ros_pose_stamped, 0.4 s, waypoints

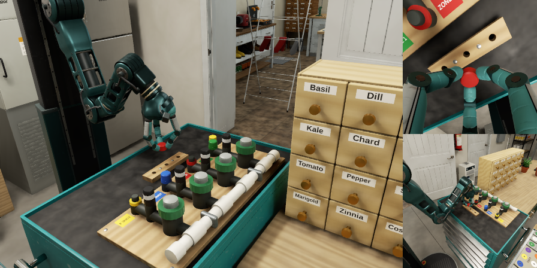R 453 97 66, 0 -1 -100, -74 -68 1, 22, tips 0 -20 152, 16 9 152, -16 9 152. Base. Camera 1226 -330 504, -73 54 -42, 61 79 -4
pose: {position: {x: 0.4533, y: 0.0965, z: 0.0660}, orientation: {x: 0.915, y: -0.403, z: -0.001, w: 0.004}}
gripper: {position: 0.0216}
thumb: {thumb_x: 0.0000, thumb_y: -0.0199, thumb_z: 0.1521}
index: {index_x: 0.0163, index_y: 0.0094, index_z: 0.1522}
middle: {middle_x: -0.0161, middle_y: 0.0093, middle_z: 0.1518}
base: {forward: 0.0000, left: 0.0000, turn_left: 0.000}

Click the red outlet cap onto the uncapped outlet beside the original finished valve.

pose: {position: {x: 0.5292, y: 0.1290, z: 0.0792}, orientation: {x: 0.951, y: -0.308, z: 0.000, w: -0.001}}
gripper: {position: 0.0067}
thumb: {thumb_x: 0.0000, thumb_y: -0.0122, thumb_z: 0.1489}
index: {index_x: 0.0060, index_y: 0.0033, index_z: 0.1470}
middle: {middle_x: -0.0061, middle_y: 0.0039, middle_z: 0.1467}
